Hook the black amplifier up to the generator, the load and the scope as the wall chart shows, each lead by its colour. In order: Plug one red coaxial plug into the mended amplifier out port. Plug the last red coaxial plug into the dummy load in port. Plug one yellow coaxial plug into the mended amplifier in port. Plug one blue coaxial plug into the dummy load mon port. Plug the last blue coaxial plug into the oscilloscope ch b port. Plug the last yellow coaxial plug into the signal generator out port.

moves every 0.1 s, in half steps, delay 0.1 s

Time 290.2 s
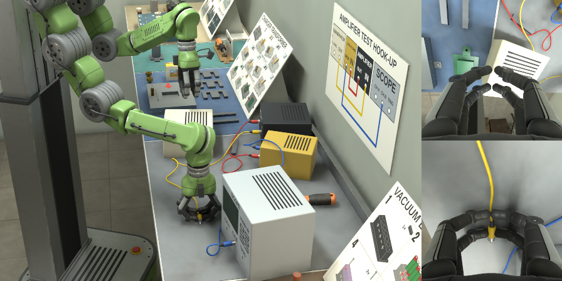C529 R495755597501600501599499517000t518491630i518506631m482511629r482487629e428683633 L486716716505598483530482406000t518508643i518496643m482495643r482506643e415685749

Lt500478487i500530478m500530478r500470479
Lt500485492i500522486m500522486r500479487
Lt500492496i500513493m500513493r500487493
Lt500499500i500504499m500503499r500497499
Lt500505501i500496502m500495502r500505502
Li500496502
hold
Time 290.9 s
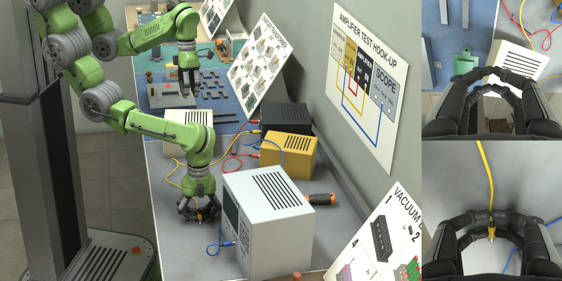C529 R495755597501600501599499517000t518491630i518506631m482511629r482487629e428683633 L486716716505598483530482406000t518510644i518495644m482493644r482508643e415685749

Lt500491496i500511494m500512494r500488494
Lt500478489i500529481m500529482r500471482
Lt500471483i500538470m500538471r500462471
Lt500479488i500530479m500530480r500470480
Lt500486492i500522486m500521487r500479487
